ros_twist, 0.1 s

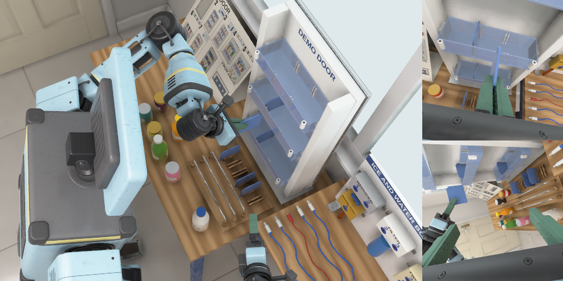R 474 -191 422, 19 87 -46, 6 -48 -88, 110. L 506 129 442, 73 23 -64, 29 -96 -1, 3. Base. Camera 253 -499 1712, 11 42 -90, 98 -18 4

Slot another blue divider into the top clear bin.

right_twist: {linear: {x: 0.000, y: 0.000, z: 0.000}, angular: {x: 0.00, y: 0.00, z: 0.00}}
right_gripper: {position: 0.110}
left_twist: {linear: {x: 0.035, y: -0.024, z: 0.232}, angular: {x: 0.00, y: 0.00, z: 0.00}}
left_gripper: {position: 0.000}
cmd_vel: {linear: {x: 0.000, y: 0.000}, angular: {z: 0.00}}
